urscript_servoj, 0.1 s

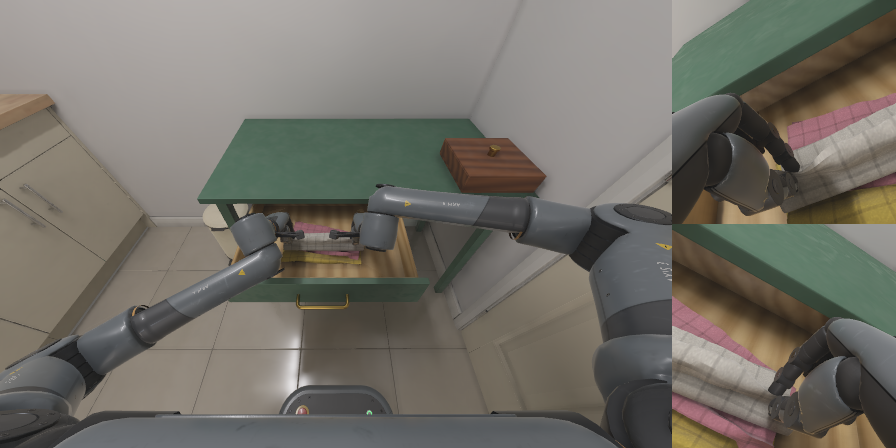R joints 64 55 -75 110 -145 66 -89, 540 -58 744, 8 14 -99, 99 -12 7, 0, tips 17 40 123, 24 54 124, 6 45 64, -14 43 57. L joints 18 48 -45 121 10 -70 72, 544 140 744, 10 -14 -99, -99 -12 -8, 0, tips 16 -40 123, 24 -54 124, 6 -45 63, -14 -43 56. Torso joints 532. Base. Head 0 49. Camera 128 0 1284, 66 0 -75, 0 -100 0
servoj([1.1184, 0.9599, -1.3076, 1.9177, -2.5224, 1.1471, -1.5576]) # right
rq_move(255) # right
set_thumb([0.017, 0.040, 0.123]) # right
set_index([0.024, 0.054, 0.124]) # right
set_middle([0.006, 0.045, 0.064]) # right
set_ring([-0.014, 0.043, 0.057]) # right
servoj([0.3147, 0.8347, -0.7803, 2.1122, 0.1820, -1.2267, 1.2564]) # left
rq_move(255) # left
set_thumb([0.016, -0.040, 0.123]) # left
set_index([0.024, -0.054, 0.124]) # left
set_middle([0.006, -0.045, 0.063]) # left
set_ring([-0.014, -0.043, 0.056]) # left
set_torso([0.532])
set_base([0.000, 0.000, 0.0000])
set_head([-0.0007, 0.8508])

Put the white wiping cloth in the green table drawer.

servoj([1.1061, 0.9554, -1.3200, 1.9388, -2.5587, 1.1622, -1.5331]) # right
set_thumb([0.018, 0.044, 0.122]) # right
set_index([0.024, 0.049, 0.122]) # right
set_middle([0.006, 0.045, 0.065]) # right
set_ring([-0.013, 0.043, 0.057]) # right
servoj([0.2905, 0.8473, -0.7986, 2.1233, 0.1452, -1.2066, 1.2812]) # left
set_thumb([0.018, -0.051, 0.118]) # left
set_index([0.023, -0.042, 0.119]) # left
set_ring([-0.013, -0.043, 0.056]) # left
set_torso([0.534])
set_base([0.000, 0.000, 0.0003])
set_head([-0.0023, 0.8508])
